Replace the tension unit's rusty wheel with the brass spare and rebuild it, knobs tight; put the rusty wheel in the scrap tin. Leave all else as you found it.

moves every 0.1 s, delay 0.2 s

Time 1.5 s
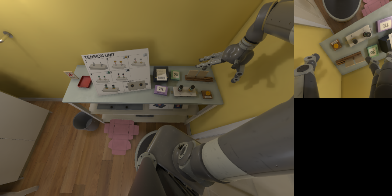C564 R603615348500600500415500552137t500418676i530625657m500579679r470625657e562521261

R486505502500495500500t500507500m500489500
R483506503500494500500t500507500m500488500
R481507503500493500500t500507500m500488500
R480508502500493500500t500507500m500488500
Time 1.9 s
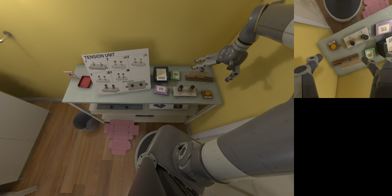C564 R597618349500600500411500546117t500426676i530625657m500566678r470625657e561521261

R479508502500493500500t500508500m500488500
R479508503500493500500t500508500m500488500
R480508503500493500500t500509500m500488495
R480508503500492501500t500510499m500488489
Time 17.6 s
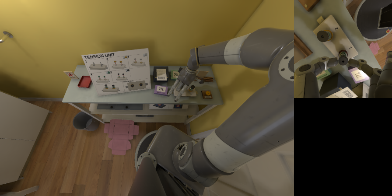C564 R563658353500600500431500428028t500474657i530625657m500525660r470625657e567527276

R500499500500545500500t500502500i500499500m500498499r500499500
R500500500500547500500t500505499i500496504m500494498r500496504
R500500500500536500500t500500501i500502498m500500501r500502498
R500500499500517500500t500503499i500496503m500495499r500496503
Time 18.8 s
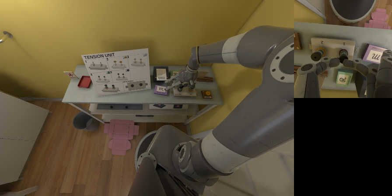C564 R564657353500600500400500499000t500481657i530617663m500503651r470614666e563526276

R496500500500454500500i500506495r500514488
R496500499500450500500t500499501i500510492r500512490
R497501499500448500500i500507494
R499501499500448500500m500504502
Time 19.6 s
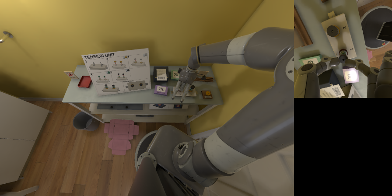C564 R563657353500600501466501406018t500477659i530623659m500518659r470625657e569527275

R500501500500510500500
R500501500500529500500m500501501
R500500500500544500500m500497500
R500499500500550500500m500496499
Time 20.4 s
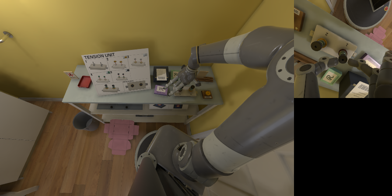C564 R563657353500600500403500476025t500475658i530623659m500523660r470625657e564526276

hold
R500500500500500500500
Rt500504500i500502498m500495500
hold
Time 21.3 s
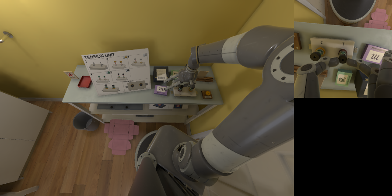C564 R563657353500600500400500498019t500477658i530622660m500520660r470625657e563526276

R500500500500474500500i500493506m500479488r500492506
R500500500500457500500i500493505m500480489r500492506e504501500
R500500500500451500500t500512494i500492505r500492506
R501500500500450500500i500492505m500481490r500492505
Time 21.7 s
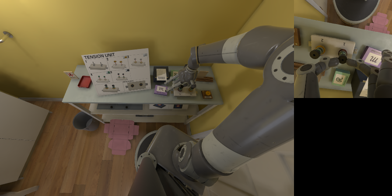C564 R563657353500600500404500472019t500477658i530614666m500519660r470616664e564526275

R501500501500449500500t500511494i500492505m500482490r500492505
R500500501500452500500t500510495i500492505m500483491r500492505
R500499501500469500500r500492505
Rm500484492r500493504
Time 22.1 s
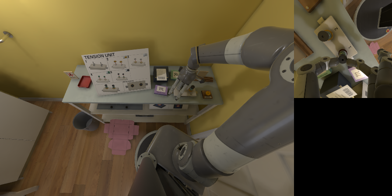C564 R563657353500600500451500413019t500477658i530605672m500520660r470606670e568527275

R500497501500499500500t500509495r500496502
R500496501
Rm500485492r500498501
Rt500508495m500486492
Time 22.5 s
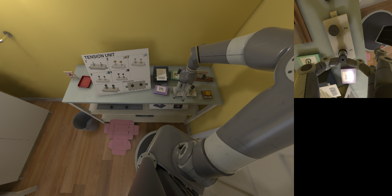C564 R563657352500600500468500405019t500478659i530600675m500519661r470599675e569527275

Rt500507496m500487493r500498501
Rt500506496m500488493
Rt500505497m500490495
R500499501500501500500t500502499m500496498
R500501501500502500500t500499500m500501500r500501500
R500502501500503500500t500498500m500502500
R500501501500506500500t500496500m500503500
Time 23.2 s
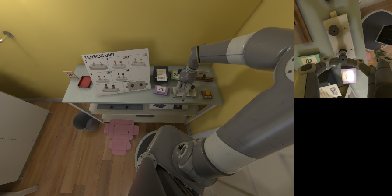C563 R563657353500600500466500406019t500478658i530600675m500520661r470598676e569527275

R500501500500523500500t500497500
R500501499500541500500r500499500
R500500499500549500500m500501500
R500500499500551500500i500507496r500507496
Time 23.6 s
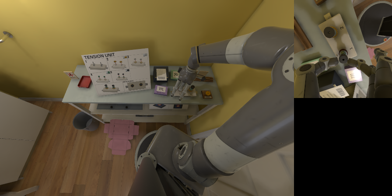C564 R563657353500600500437500423025t500475658i530600675m500523661r470598676e567527275

R501500500500551500500i500514491m500500499r500515491
R500500500500548500500t500501500i500518488m500499499r500516490
R500500500500531500500i500517488r500515490
R500500500500511500500i500512491r500514490
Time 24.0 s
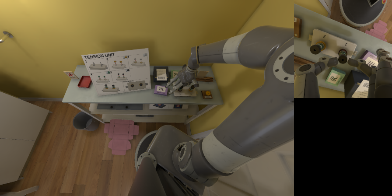C564 R563657353500600500401500488025t500475658i530611668m500523661r470609669e563526276

Ri500507494r500511491
Rt500503500i500504496m500496500
Rt500505500m500494500
R500500499500500500500
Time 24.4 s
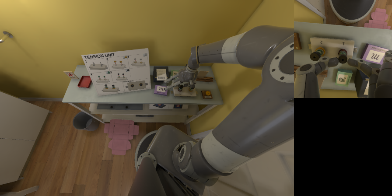C564 R563657353500600500400500498023t500476658i530623658m500522660r470621660e563526276

Rt500501499m500496498
Rt500507495i500495504m500487492r500500499
Rt500512493i500493506m500480488r500496503
R500500500500498500500t500512493i500493506r500493506
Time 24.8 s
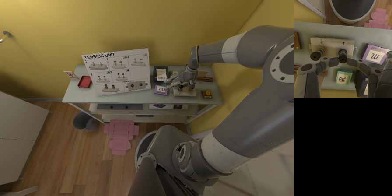C564 R563657353500600500400500498020t500477658i530624657m500520661r470621661e563526275

R500500500500481500500t500513493i500492506m500480489r500494505
R500500500500461500500i500492506m500481489r500495503
R500500500500451500500t500512494i500492506m500481490r500496503
R501500500500449500500i500492505m500482491r500497502
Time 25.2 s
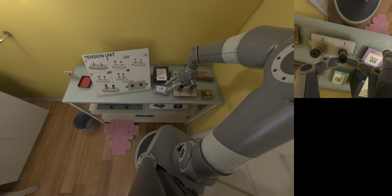C564 R563657353500600500405500469020t500477658i530614665m500520660r470611668e564526275

R501500500500450500500t500511494i500492505
R501500500500450500500i500492505m500483491
R501500500500463500500t500510494i500492505
R501499501500484500500i500492504m500484492r500499501
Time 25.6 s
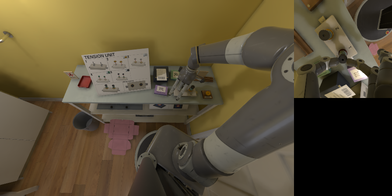C564 R563657353500600500446500416020t500477658i530606670m500520661r470608670e567527275

R501498501i500495502r500498501
R501496501500500500500t500509495i500497501r500499501
Ri500497501m500485492
R501496501
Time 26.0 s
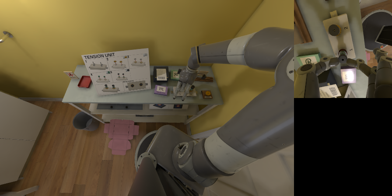C564 R563657352500600500468500405019t500477659i530598675m500520661r470604673e569527275

Ri500497501m500486492r500503498
Rt500508495
Rt500507496m500488493
R501498501t500503498m500494497r500501499
R501501501500502500500t500499500i500501500m500501500r500501500
R501501501500504500500t500498500m500502500
R501501500500505500500t500496500m500503500r500502499
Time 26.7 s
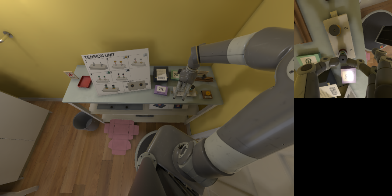C564 R563657353500600500468500405019t500478659i530594676m500520661r470604673e569527275

R500501500500517500500t500497500
R500501500500536500500
R499500500500548500500i500507497r500504497
R500500500500551500500t500501500i500517491m500500499r500510493
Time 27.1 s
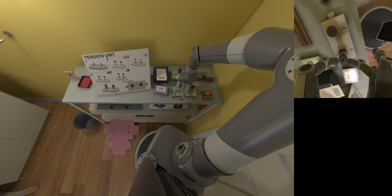C564 R563657353500600500449500414025t500475658i530595676m500523661r470606672e568527275

R500500500500550500500i500519489m500499499
R500500499500550499500i500516490r500511492
R500500499500537499500i500512491r500507494
R500499500500516500500i500510492r500506495
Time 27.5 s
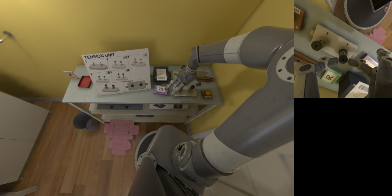C564 R563657353500600500403500474024t500475658i530612667m500523660r470614666e564526276

Ri500507494r500505496
Ri500505495m500499500r500507494
Rt500505500i500502498m500495500
hold
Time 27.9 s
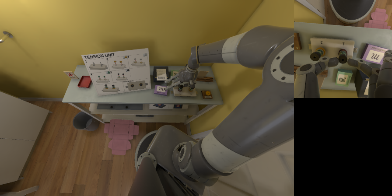C564 R563657353500600500400500499024t500475658i530623659m500523660r470619662e563526276

Rt500500499m500499499
Rt500504497i500502498m500493496r500499501
Rt500509494i500498502m500485491r500496504
Rt500513493i500494505m500479488r500492507
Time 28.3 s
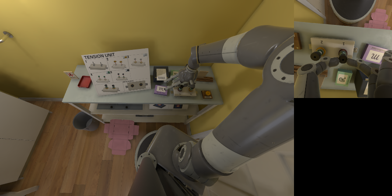C564 R563657353500600500400500498020t500477659i530622660m500520661r470624658e563526276

R500500500500487500500i500492506r500491507
R500500500500466500500t500514493i500491506m500478488r500492506
R500500500500453500500i500493505m500479488r500492506e504501499
R500500500500450500500t500513493i500492505m500479489r500492505
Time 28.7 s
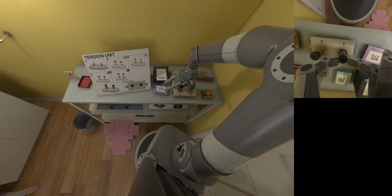C564 R563657353500600500402500483020t500477658i530615665m500520660r470616665e564526276

R500500500500450500500t500512493i500492505m500480489r500492505
R500501500500450501500m500481490
R500500500500457501500t500511494i500494503m500482491r500494504
R500499500500477500500i500495503m500483491r500494503
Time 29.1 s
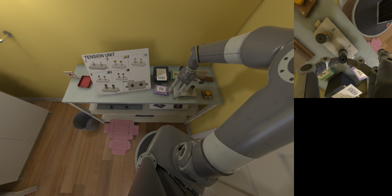C564 R563657353500600500441500419020t500477659i530605671m500520660r470606671e567527275

R500498500i500495502
R500497501t500510494i500496502r500498501
R500497500r500497501
Ri500497501r500496502
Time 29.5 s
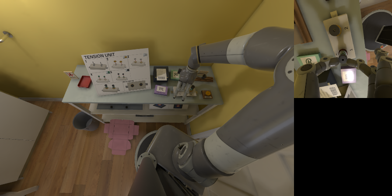C564 R563656353500600500468500405020t500477659i530600674m500520660r470600674e568527275

Ri500497501r500497501
Rr500497501
hold
R500497500m500484492r500498501
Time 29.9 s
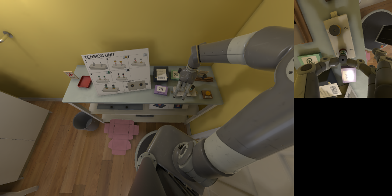C564 R563655353500600500467500405020t500477659i530595676m500520660r470596676e568527274

R499491500
R495487498500502500500
R487489494500508500500
R479493490500514500500
R472497488500520500500
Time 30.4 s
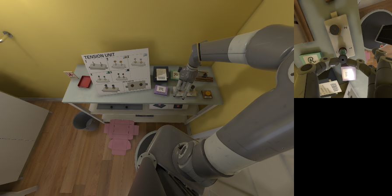C564 R562652352500600500465500407018t500478658i530595676m500519660r470595676e565525271

R468499486500525500500
R467500486499526500500
R467500486499526500500
R467499486500526500500t500509495m500485493
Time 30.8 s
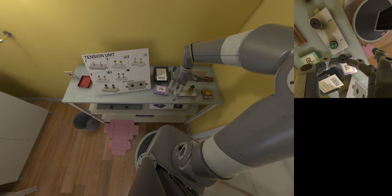C564 R549650347500600500436501423019t500478658i530595676m500520660r470595676e559523267

R467500485500526501500
R468503486500526501500
R471510487499526500500m500486492
R475519490499525500500
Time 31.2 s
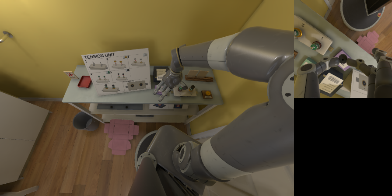C564 R536650341500600500414500450019t500478658i530595676m500520661r470595676e555522264

R483528493500520501500
R492534496500510501500m500486493
R498534498
R500530500t500508496
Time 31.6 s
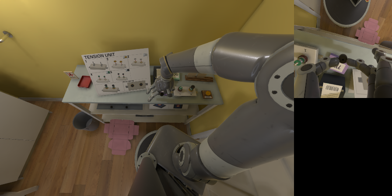C564 R525660336500600500401500485019t500478658i530595676m500520661r470595676e553524272

R500522500
R501514500501500500500
R500507500t500505498m500492496
R500502500t500501499m500498499
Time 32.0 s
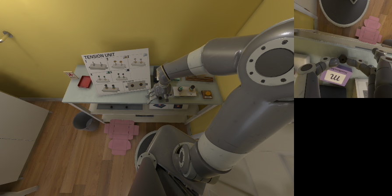C564 R525672336500600499401500486019t500478658i530595676m500520661r470595676e553527281

Rt500499500m500501500
Rt500497500m500503500
Rt500496500m500504500
Rt500495500m500505500
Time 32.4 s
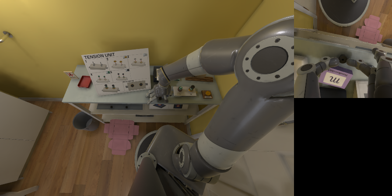C564 R525673336500600500401500486020t500477658i530595676m500520661r470595676e553527281

hold
Rt500498500
hold
hold
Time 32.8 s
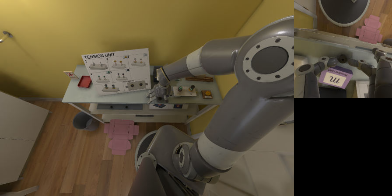C564 R525673336500600500401500486028t500473658i530595676m500525661r470595676e554527281

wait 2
R500495500t500499500i500511494m500501500r500508496
R500488500i500519489r500521487
R502478500i500520488m500501499r500525484
R505470502500498500500i500519488
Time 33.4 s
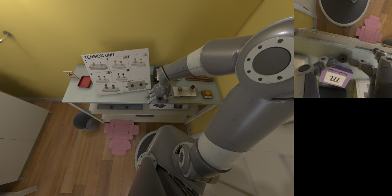C564 R525671336500600500401500486031t500472658i530603672m500526661r470602673e553526279

R509468504500492500500i500513491r500511492
R513471506500486500500i500509493r500506495
R519477509499483500500r500504496
R523482510499482500500
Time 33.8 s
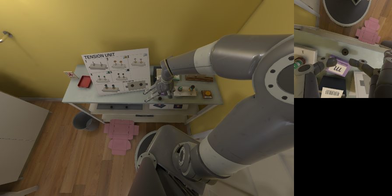C564 R529658338500600501403500475031t500472658i530623658m500526660r470621660e554523268

R527488512500483500500i500502498r500502499
R528492512500483499500
R529496513500483499500i500503497
R530499513500483500500
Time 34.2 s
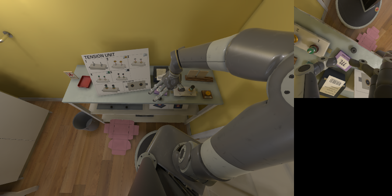C564 R540652343500600500414500449031t500472658i530622659m500526660r470625656e556522266

R530500512500483500500
R530500512500484500500
R529501513500488499500
R528503512500493499500
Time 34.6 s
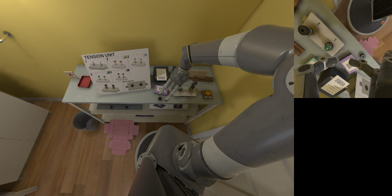C564 R553651348499600500430499429031t500472658i530622659m500526660r470625657e562524269

R523511509
R515520506
R507525503
R502525500
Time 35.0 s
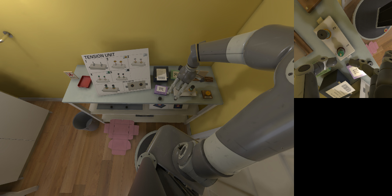C564 R563656353500600499435499424031t500472658i530622659m500526660r470625657e568527275

R499520499501500500500
R499514500
R500507500
hold
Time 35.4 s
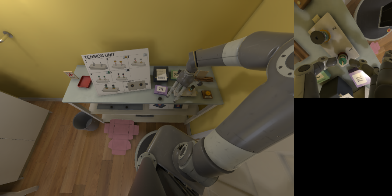C564 R563665353500600500435500424031t500472658i530622659m500526660r470625657e570530280

hold
Rt500504500i500503497m500496500
Rt500505500m500495500
Rm500495500
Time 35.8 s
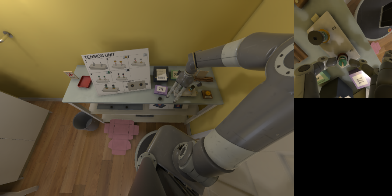C564 R563666353500600500435500424031t500472658i530622659m500526660r470625657e570530280

Rt500504500i500503497m500495500
Rt500503500m500495500
hold
Rt500501498i500503497m500496498
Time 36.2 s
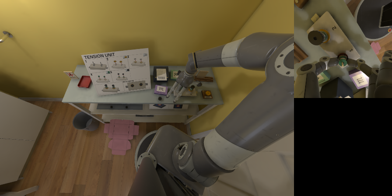C564 R563666353500600500435500424020t500477659i530621660m500520661r470625657e570530280

R500501500t500507495i500500499m500486492r500497503
Rt500513492i500496503m500478487r500493506
Ri500494505m500478487r500492507
Rt500515492i500494504m500477487r500492506
Rt500514493i500496503m500478488r500492506
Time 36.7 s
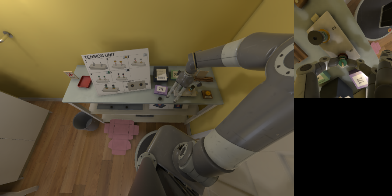C564 R563666353500600500434500424020t500476658i530614666m500519660r470619662e570530280

Rt500513493i500496503m500479489r500492506
R500499500i500494504m500480489r500492505
R500495500t500512494i500497502m500481490r500492505
R500489500m500482491r500496502
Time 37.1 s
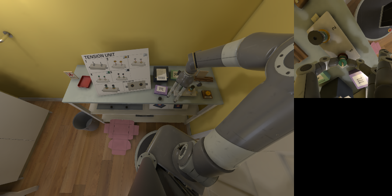C564 R563666353500600500435500424020t500476659i530609669m500519660r470610669e570530280

R500481500t500511494i500499500m500483491r500495503
R499476500500501500500r500495503
R495475498500505500500t500510495i500498501m500484492r500494503
R489477495500510500500i500495503m500485492
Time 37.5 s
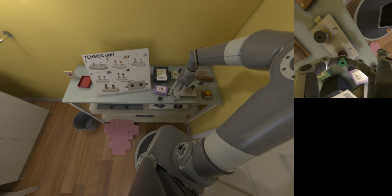C564 R563658353500600500434500425020t500476659i530606671m500519660r470603673e568527275

R479485491500514500500t500509495i500494503
R471494488499515500500i500496502r500497501
R467499486499516500500i500497501r500497501
R465499485500517500500i500497501m500486493r500496501
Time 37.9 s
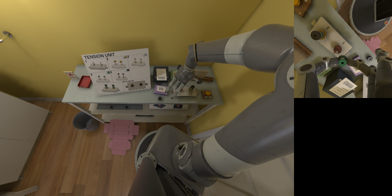C564 R556651350500600501423501436020t500476659i530601674m500519660r470599675e564524270

R464499484500518500500r500497501
R463500485500518501500i500496502
R464502485499517501500i500497501
R466504485499516500500
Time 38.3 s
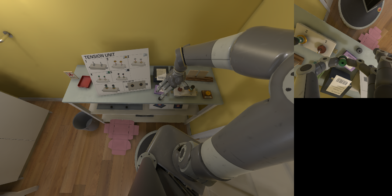C564 R539651342500600501407501463020t500476659i530597675m500519660r470595676e556522265

R471513487500515500500
R477522490500512501500
R487523495500507501500
R495517498
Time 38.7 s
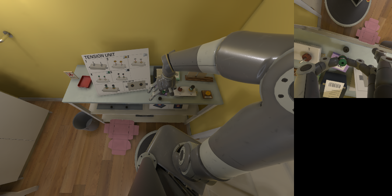C564 R526657337501600500401501484020t500476659i530595676m500519660r470594676e553522268

R499509499
hold
hold
hold
